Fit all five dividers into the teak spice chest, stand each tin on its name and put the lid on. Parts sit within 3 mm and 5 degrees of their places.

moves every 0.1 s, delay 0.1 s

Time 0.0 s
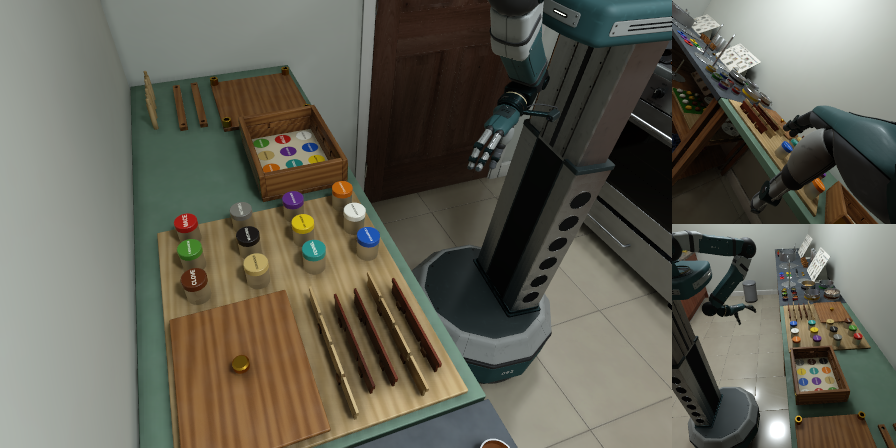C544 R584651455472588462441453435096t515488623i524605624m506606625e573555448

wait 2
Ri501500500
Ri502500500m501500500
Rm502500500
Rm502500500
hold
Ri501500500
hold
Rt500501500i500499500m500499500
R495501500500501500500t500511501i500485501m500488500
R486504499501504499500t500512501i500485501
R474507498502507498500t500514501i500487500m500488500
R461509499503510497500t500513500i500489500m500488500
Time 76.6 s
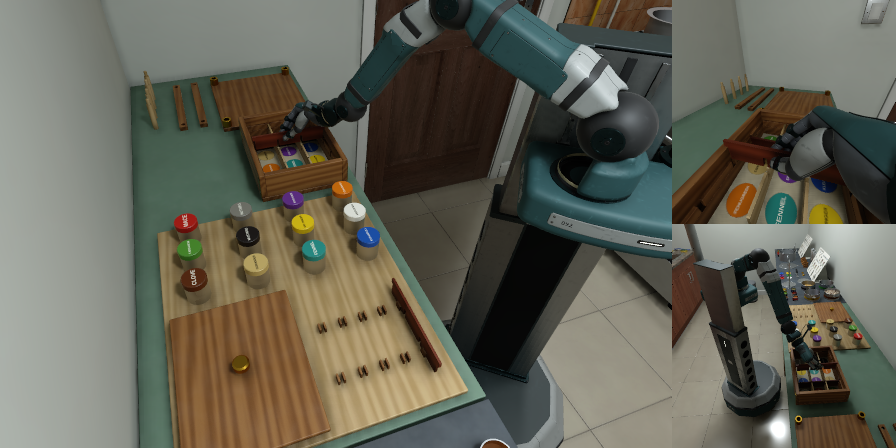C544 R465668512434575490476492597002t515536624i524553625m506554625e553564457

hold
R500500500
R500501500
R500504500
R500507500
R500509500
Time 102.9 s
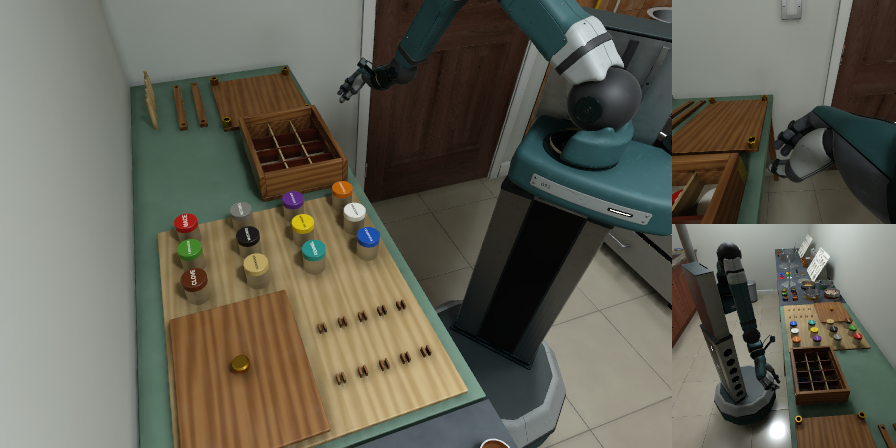C544 R503662552432573503503498600015t515532624i524562626m507562626e572553486

hold
hold
hold
hold
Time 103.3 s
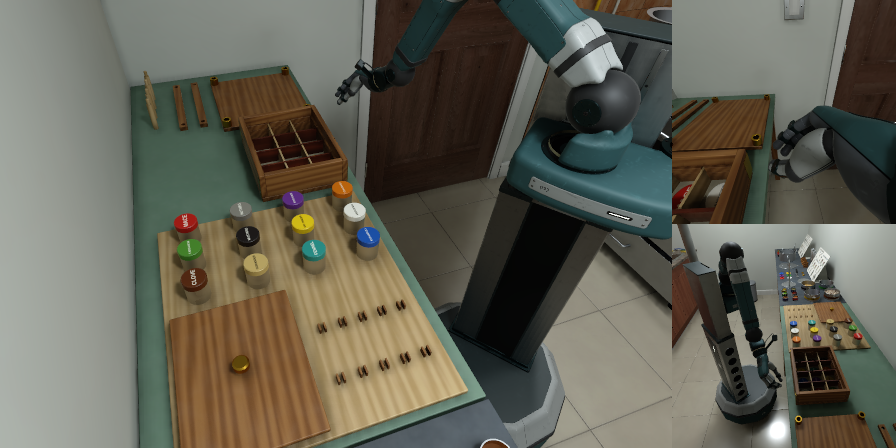C544 R503662552432573503503498600015t515532624i524562626m507562626e571553485

Rt500499500i500501500m500499499
R501500501t500491502i499511502m499493494
Rt500476502i497527502m498482477
Rt500464500i494536499m499484463
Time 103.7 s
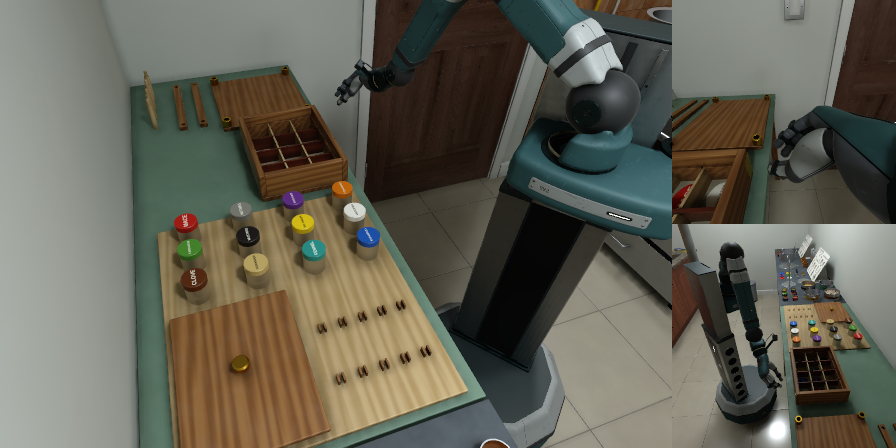C544 R503662552432573503503498600026t515523626i523574628m506553617e571553485

Rt501465497i495531496m500492461
Ri494518495m501497475
hold
Ri498502499m501500494
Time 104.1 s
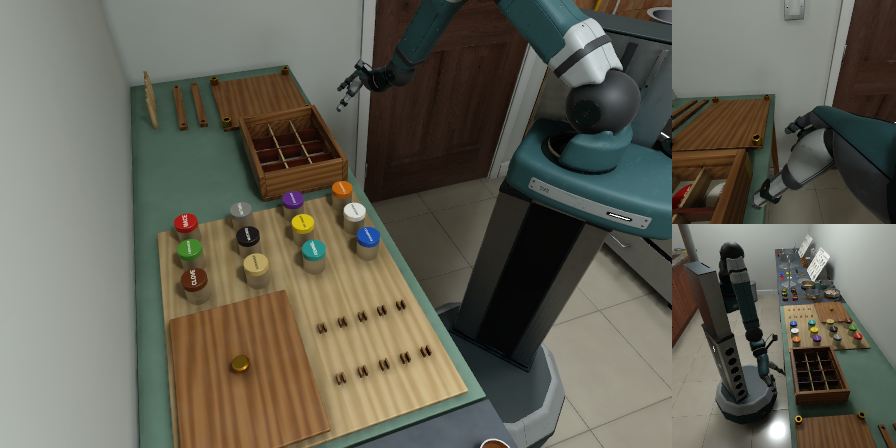C544 R503662552432573503503498600070t515489623i516605624m506543578e571553485

Ri499501500
Rt500502501i500498501
R500500494500499499500t500516501i500482502
R500499486501496497500t500511501i500483502
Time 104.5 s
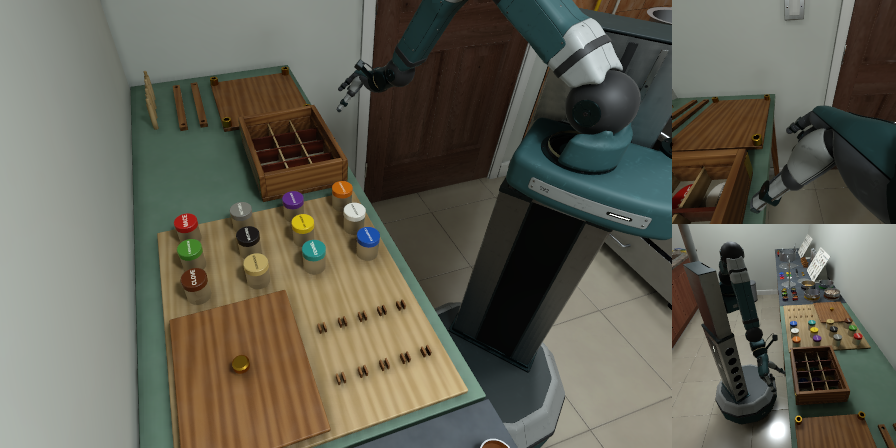C544 R503662551432574503502498600066t515491624i515600625m507544574e571552485

R499499474502493494500t500512500i500487500
R499499463502489491500t500506500
R499499455503487490500i500497500
R498498452503486490500t500503498
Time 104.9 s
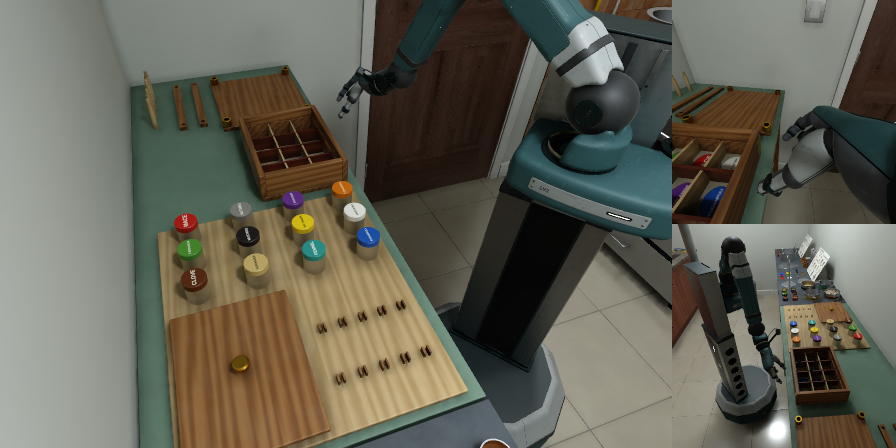C544 R503662536442581497487495599046t515504625i516587625m507544574e571546479

R497499452503485490500t500498500i500495500
R497499453503485490500t500501500i500495500m500500497
R497499454503485491500t500503500i500499500m500499500
R497499454503484491500t500506500i500499500m500500498
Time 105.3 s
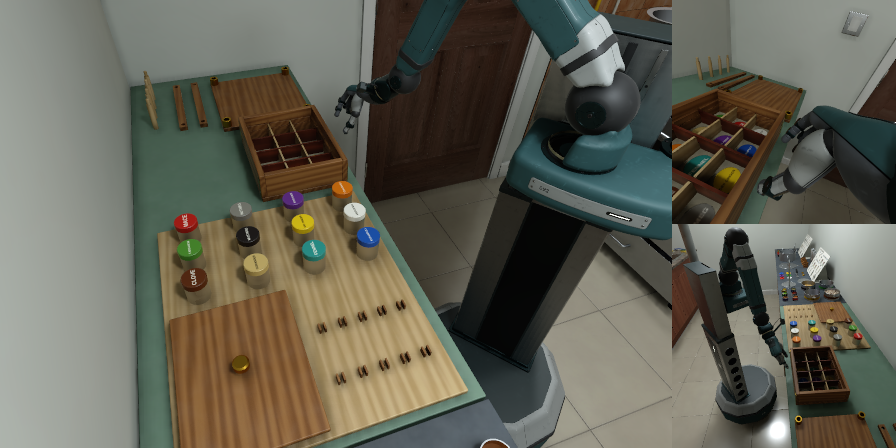C544 R504662516456589490464493593043t515505625i516582625m507544573e570540470

R496499454503484491500t499500500i500501500m500500501
R496499455503484492500t500501500i500502500m500500501
R497499456504484492500
R497499457504484492500t500501500
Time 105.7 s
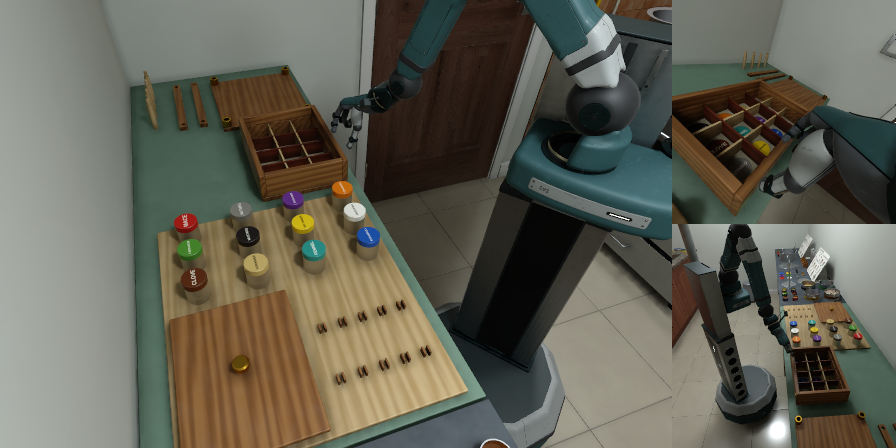C544 R504662497471595487442493581041t515508625i515584625m507543574e570535461

R497499457503484493500
R497500457503484493500
R497500458504484493500
R497499459504483494500
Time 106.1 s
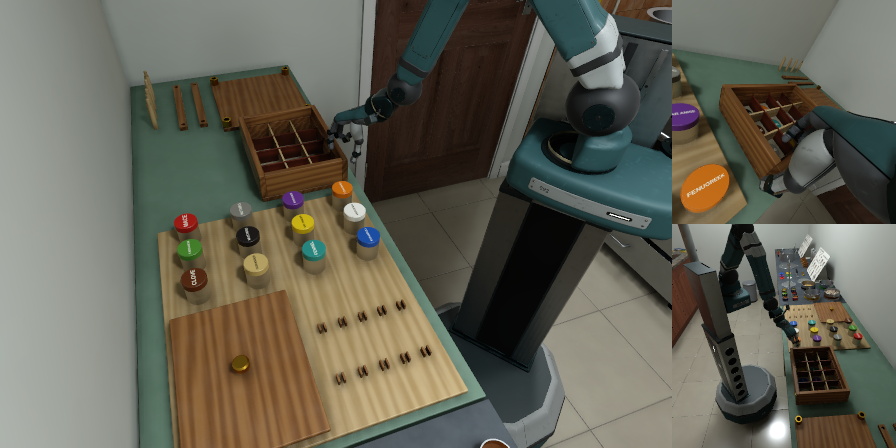C544 R503662479485598487423496564041t515508625i515585625m507543574e569532453

R498500460504484494500
R497500462503485494500
R498505470502488496500
R499511481501493498500
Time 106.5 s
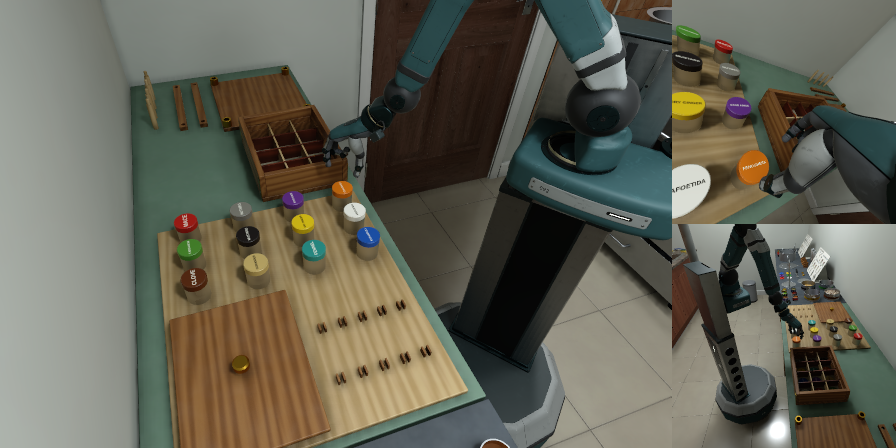C544 R503663464495599491411500546041t515508625i515585625m507543574e568531447

R499511490500497499500
hold
R500501499500499500500
R500500499
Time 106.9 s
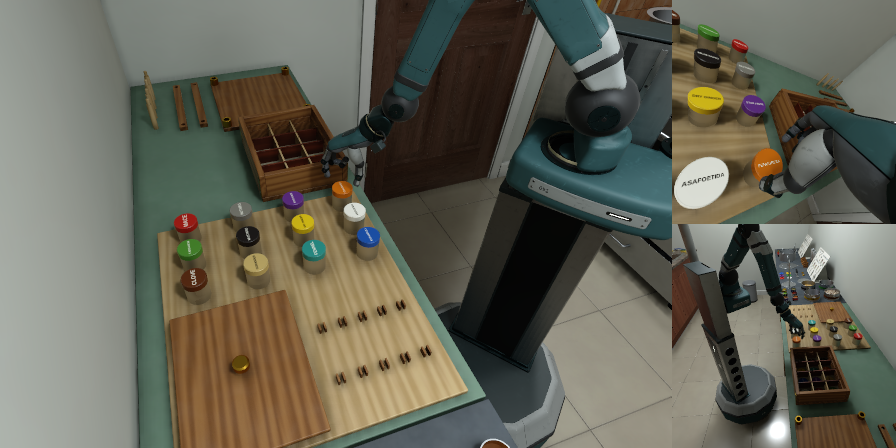C544 R503665462496600491410500543041t515508625i515585625m507543574e566533447

R500500500500500500500
R500500500
R500502500
R501509500
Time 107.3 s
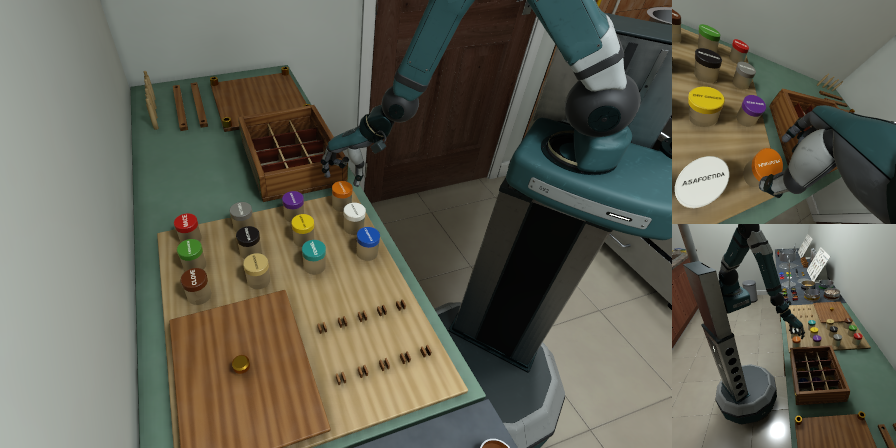C544 R503666462496600491410500543041t515508625i515585625m507543574e566533447

R501516501t500504500i500497500
R500517501
R500515500t500499500i500499500
R501509500t500504500i500495500m500500499
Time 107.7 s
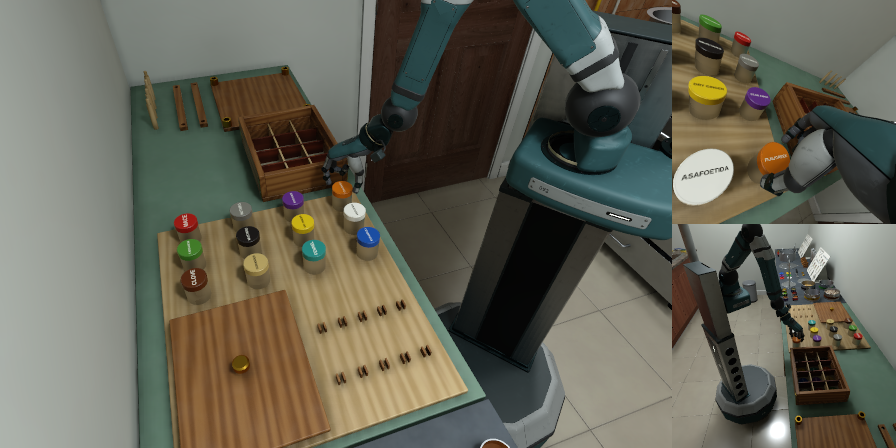C544 R503673462496600491410500543037t515511625i516582625m507543574e561537448

Rt500499500i499500500m499500500
Rt500504500i500496500m500500499
R500500500t500504500i500495500m500500501
Ri500495500
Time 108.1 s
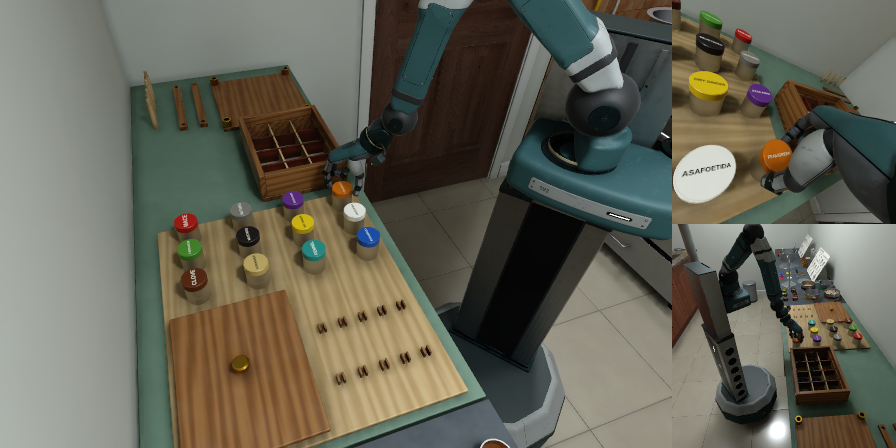C544 R504674462496600491410500543033t515513625i515578626m506543574e560538449

Rt500504500i500495500
Rt500501500i500498500
Rt500505499i500495499m500500497
hold
R500498500t500506499i500494499m500500497
R500490500m500500497
R500480500i501494500m500500497
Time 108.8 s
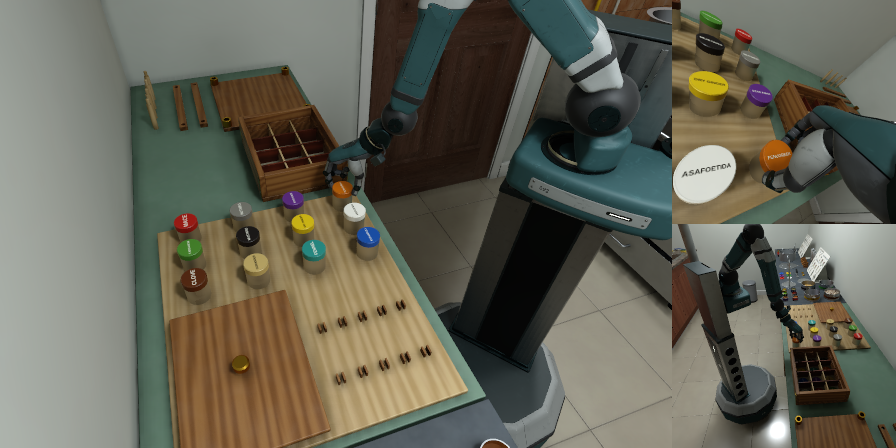C544 R504673462496600491410500543030t515515624i515576625m506543571e562537448

R500467500m500500497
R498458501
R492457506500501500500m500501498
R484463513500502500500
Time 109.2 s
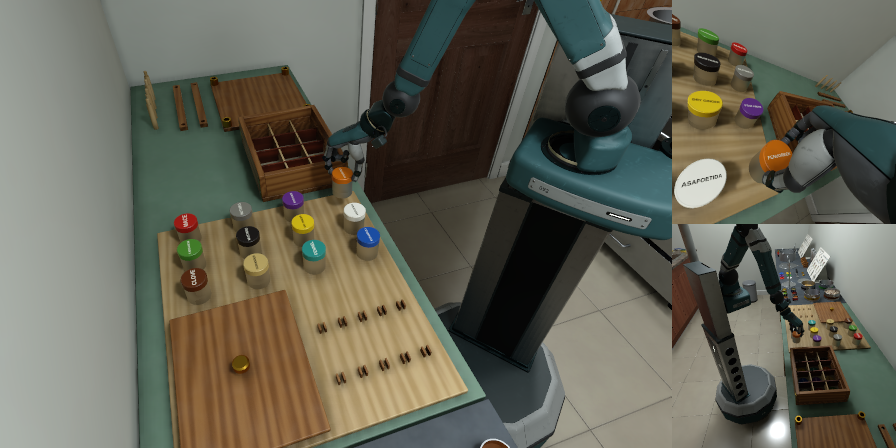C544 R503658462496600491410500543030t515515624i515576626m506544568e573527445

R472478522500503499500
R463493528500503499500
R459500531500503500500
R460500532500503500500
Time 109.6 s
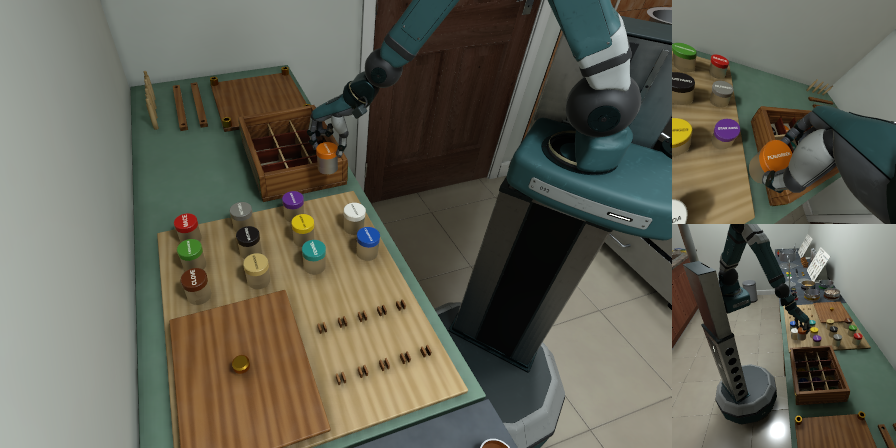C544 R489650472496600491412501547030t515515624i515576626m506545567e570530448

R461499532500503501500
R460499532501503501500
R460500532
R461501531500502501500
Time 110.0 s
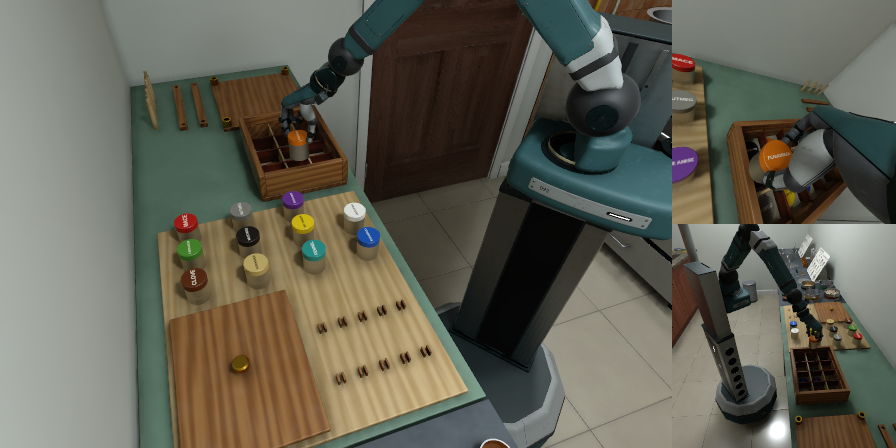C544 R472650486496600491414501550030t515515624i515576626m506545567e560540454

R462501530500502501500
R467502527500502501500
R479507517
R490511508
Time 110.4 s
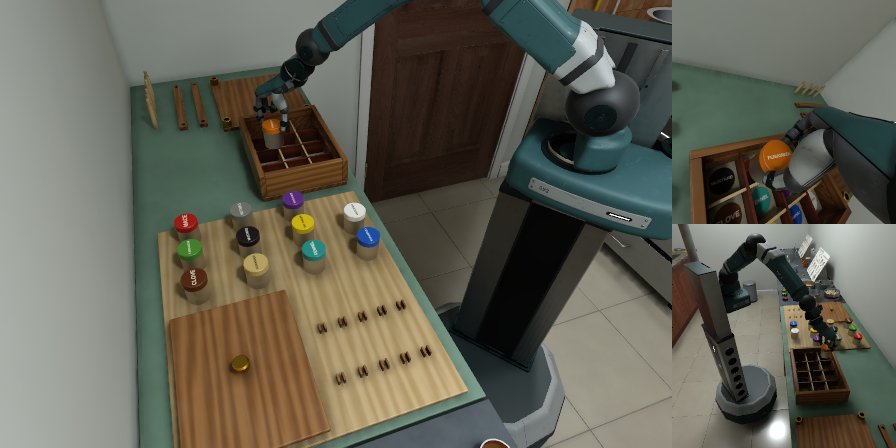C544 R456651498496600491415502553030t515515624i515576626m506545567e552552460

R497507503
hold
hold
hold
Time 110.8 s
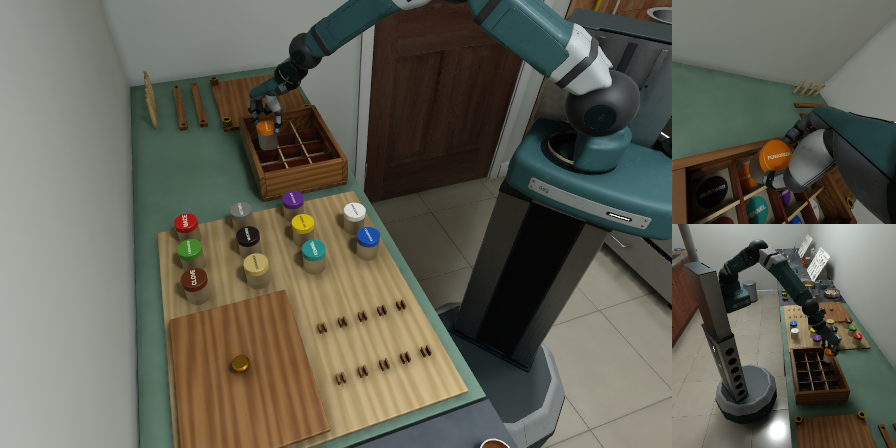C544 R455653499496600491415501553030t515515624i515576626m506545567e551554460

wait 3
R500500499
hold
hold
R500500500
R499506501
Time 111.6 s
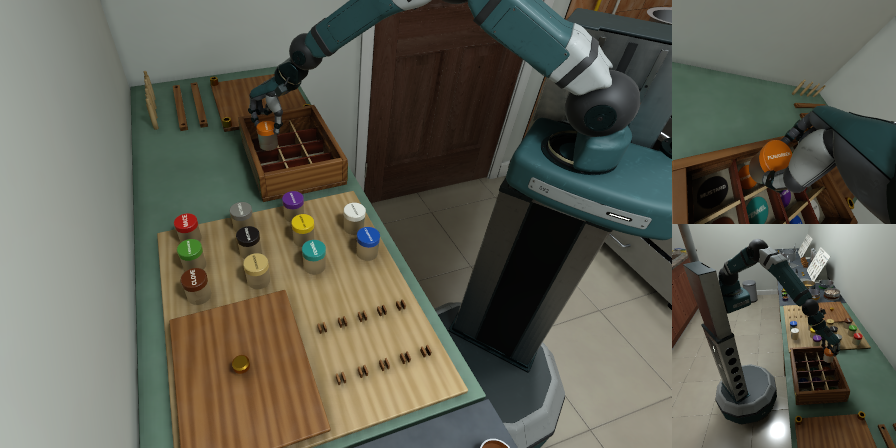C544 R455654499495600491415501553030t515515624i515576626m506545567e551554460

R499514502
R499524501500500500500
R499530500
R500530500
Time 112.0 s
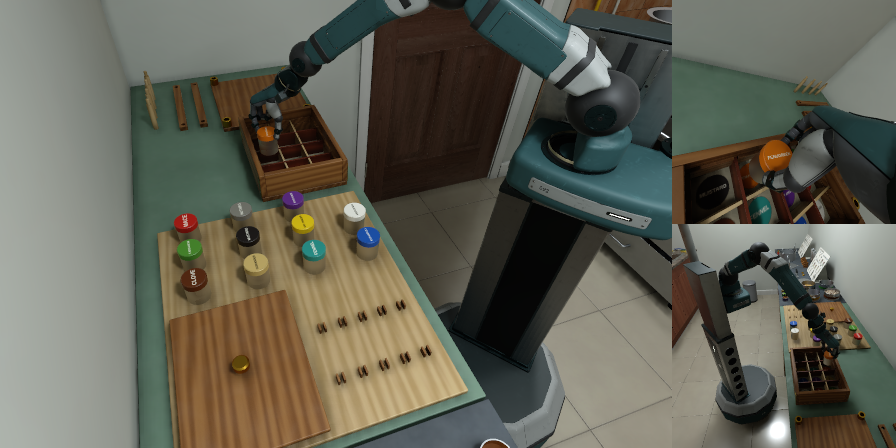C544 R454662499496600491415501553030t515515624i515576626m506545567e548560462

R500527500
R501520500
R501513500t500504500i500495499
R500506500t500501500i500498500
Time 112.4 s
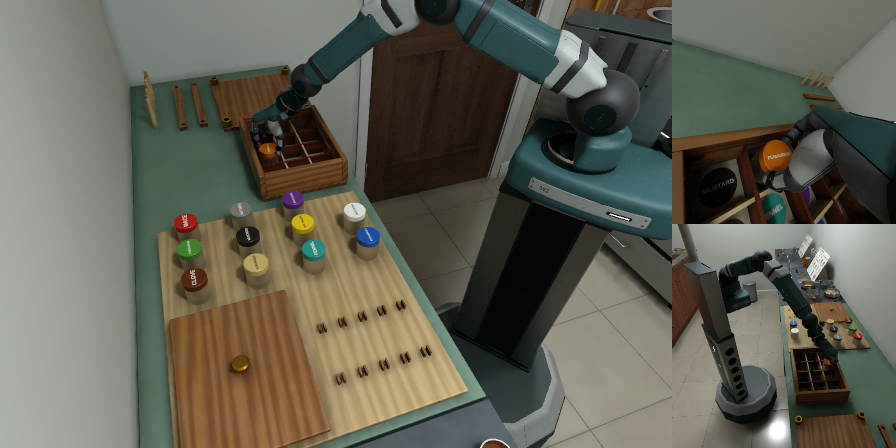C544 R454672499495600491415501553031t515515624i515576626m506545567e546566463

Rt500499500i500501500
R500500500t500497500i500504500
Ri500504500
hold
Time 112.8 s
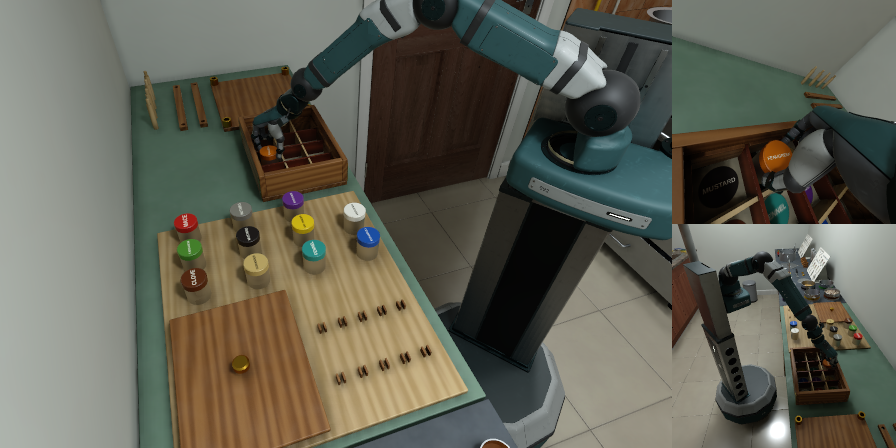C544 R454673499495600491415501553034t515512624i515578626m506545567e546566463

hold
Rt500501500i500502500m500500502
Ri500501500m500499505
Rm500499505
Rt500501500m500499504
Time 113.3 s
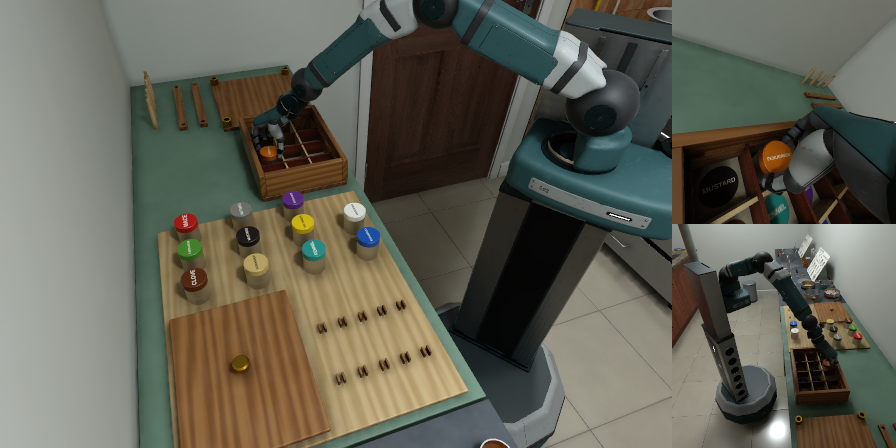C544 R454673499495600491415501553036t515512624i515581626m506544570e546566463

R500499500m500500502
R500491500
R501482499t500496500i500504500
R506474494501498500500m500500501
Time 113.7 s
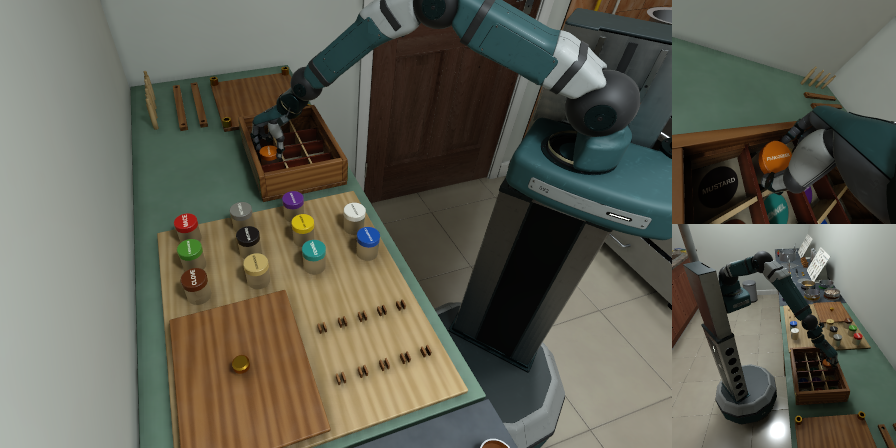C544 R454670499495600491415500553035t515512624i515581626m506543573e547563462

R512471487502496499500
R522481476503493498500
R530493467504490497500
R533499463505488496500
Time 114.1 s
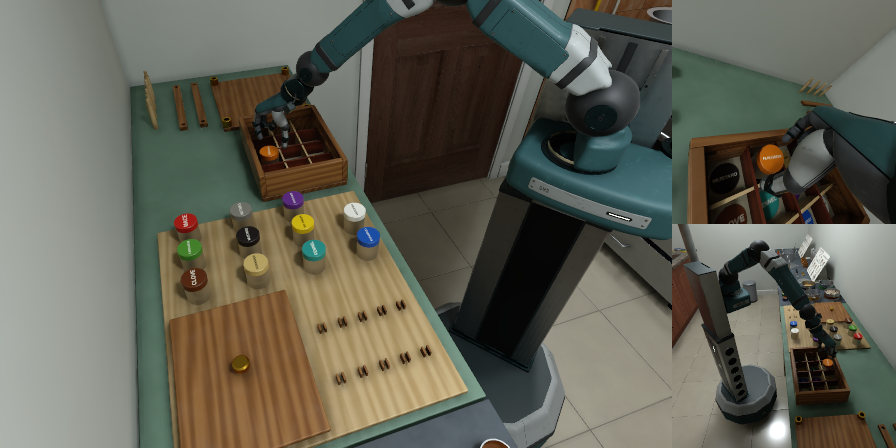C544 R462661492497600495411500546041t515508624i515585626m506543574e553550457

R534501462505487496500
R534501462505487497500
R534500462505487497500
R534500462505487497500
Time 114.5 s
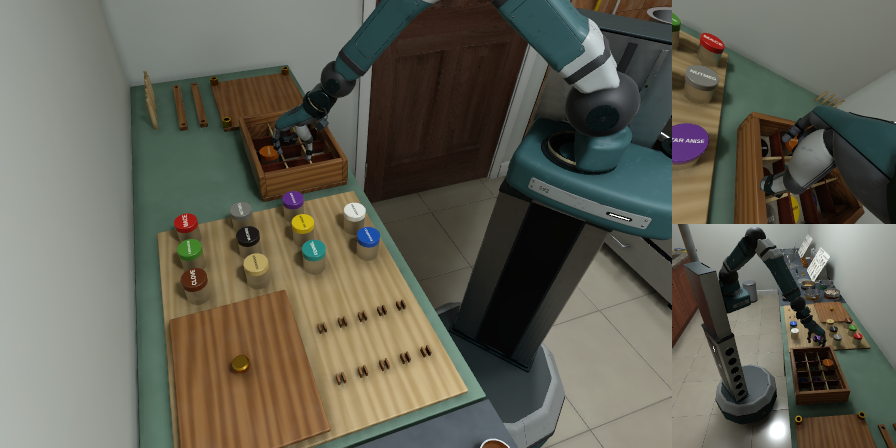C544 R477661476501600504404500528041t515508624i515585626m506543574e559540450

R534501461505486497500
R534501461505486497500
R534501461505486497500
R534501461505485497500
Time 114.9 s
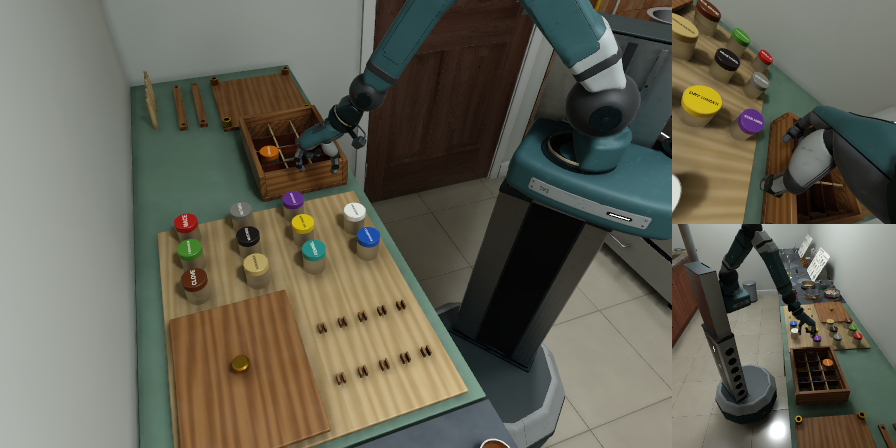C544 R492661460503599513400502508041t515508624i515585626m506543574e565532443

R533501462505485497500
R531501464505485498500
R527503468504487499500
R518508478502491499500
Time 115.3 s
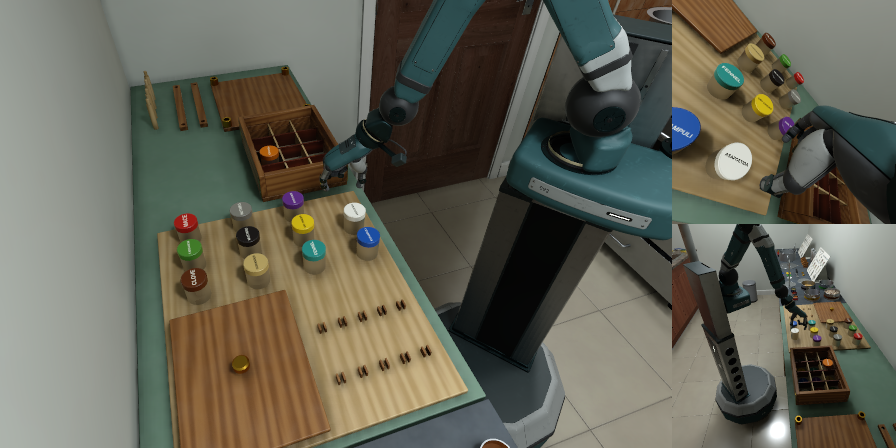C544 R507661445502598522401505485041t515508624i515585626m506543574e571528436

R508512489501496499500
R502509495500498499500
hold
hold
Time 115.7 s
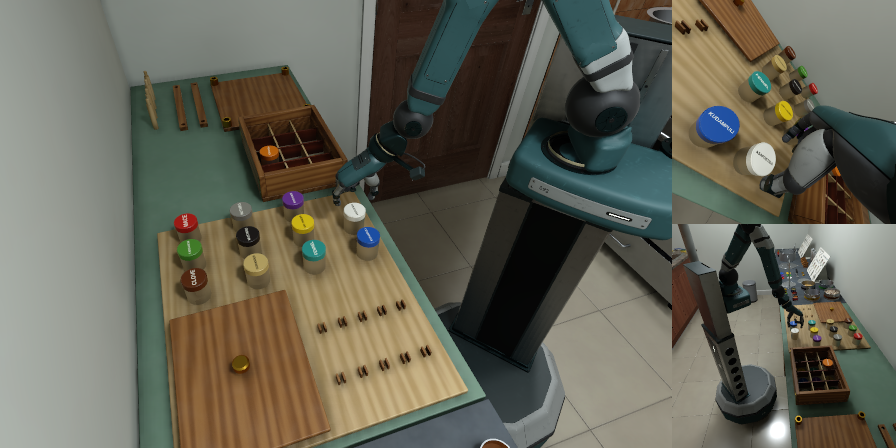C544 R510665441501597523402506479041t515508624i515585626m506543574e569529435

hold
R500509501
R501518501t500504500i500497500
R501521501
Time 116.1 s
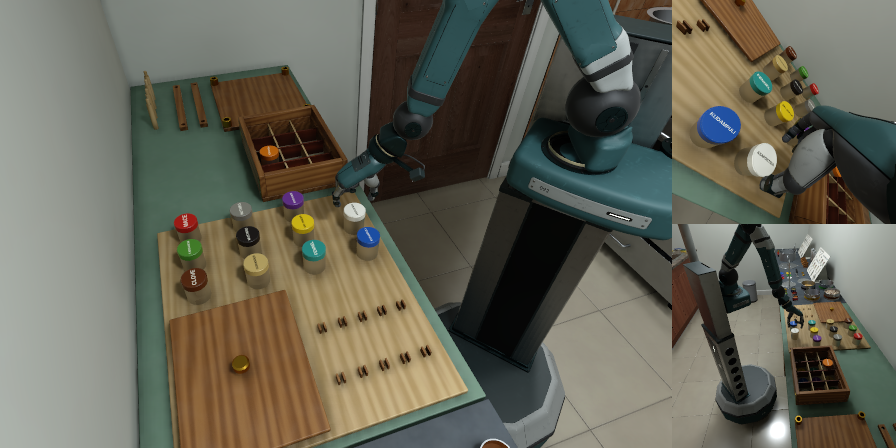C544 R511668441502597523402507479041t515508624i515585626m506543574e565532435

R501518500t500501500i500501500
R501511500t501505500i501497500m500500499
Rt500499500i500500499m500500501
Rt500503500i500496500m500500499
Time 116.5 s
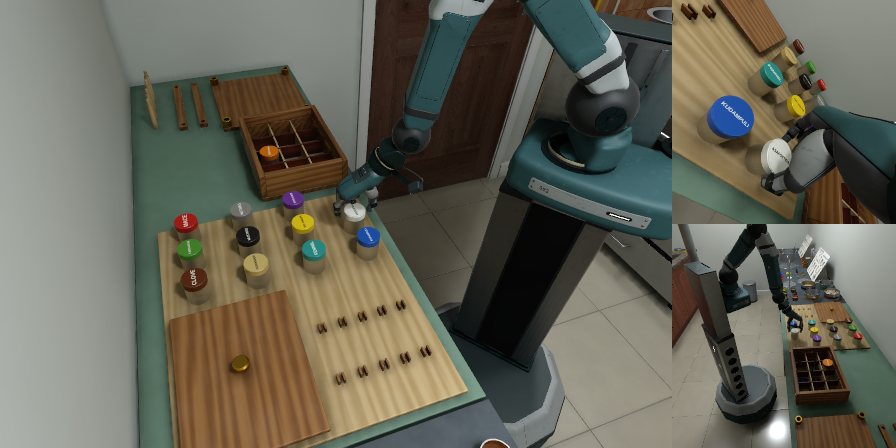C544 R511674441502597523402507479035t515513624i515582626m506543573e561535436

Rt500504500i500496500m500500501
Ri500495500
Rt500504500i500495500
Rt500501500i500498500
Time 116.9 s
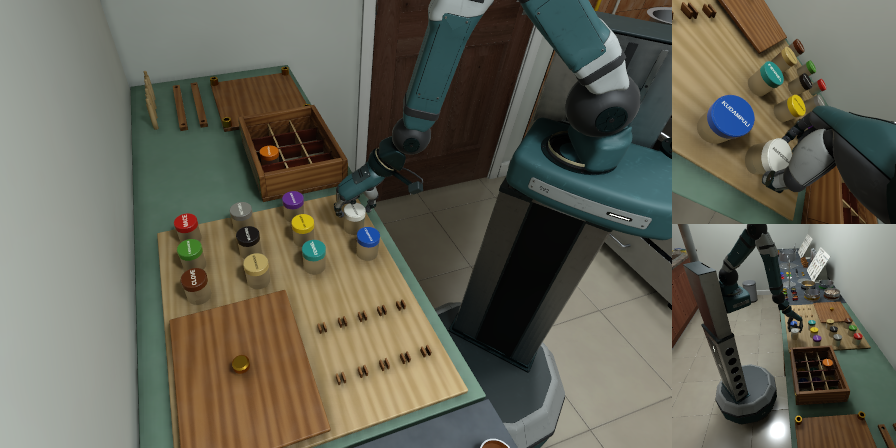C544 R511674441502597523402507479031t515515624i515578626m506543574e561535436

Rt500504500i500495500m500500498
Rm500500497
R500499500t501506499i501494499m500500497
R500492500t501507499i501494499m500500497
R500482500m500500497
R500469500m500500497
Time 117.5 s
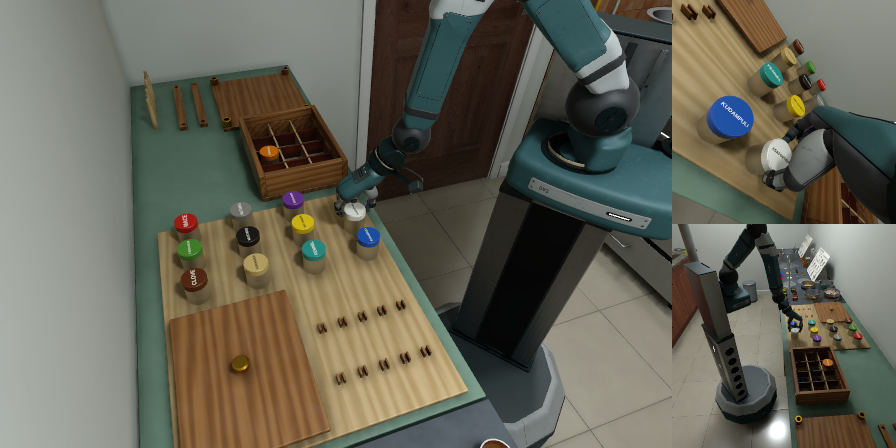C544 R511671441502597523402507479029t515516624i515577625m506544570e564532435

R500459501500501500500
R497457509500503500500m500501498
R493461519500505500500
R488477532500507499500
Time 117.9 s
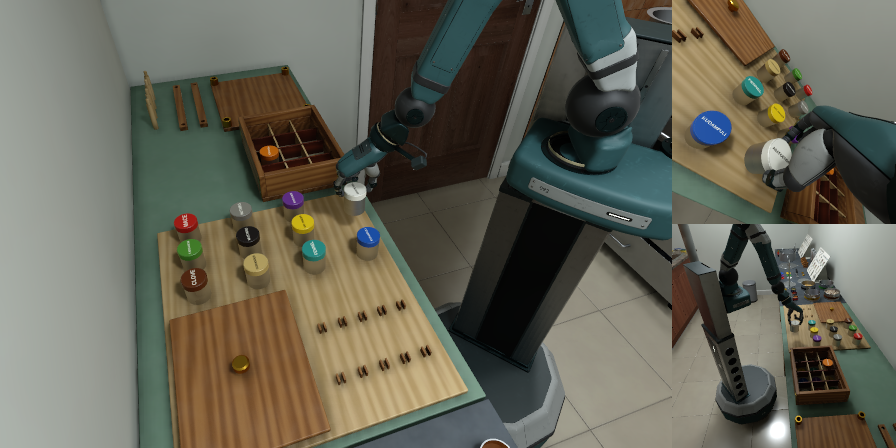C544 R510654444502597523402506482030t515516624i515577625m506544567e579522435

R484492543500510499500
R483499549500511500500
R483500550500510500500
R484500550501509500500
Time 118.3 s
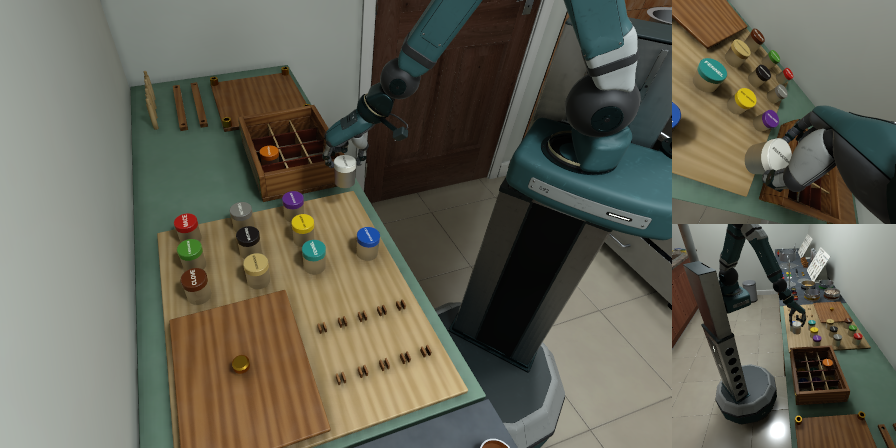C544 R503650462506597522400507496030t515516624i515577625m506545567e576525442

R484500551501509501500
R484500551501509501500
R484499550500508500500
R484499549500508500500
